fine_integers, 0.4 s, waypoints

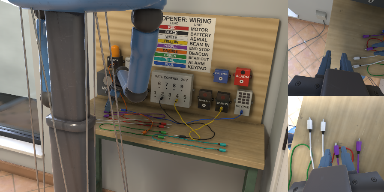R 414 122 59, -18 34 -92, 89 45 -1, 27. L 366 312 185, 39 0 -92, 0 -100 0, 26. Base. Camera -986 -597 699, 89 32 -34, 35 -94 3
41449,12220,5895,-14650,-23721,-2842,2650,36644,31171,18494,30764,49,6199,2568,0,0,0

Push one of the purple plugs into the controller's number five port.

41458,12046,4484,-15041,-23503,-3004,1850,36645,31170,18495,30765,48,6199,2568,-9,3,-1
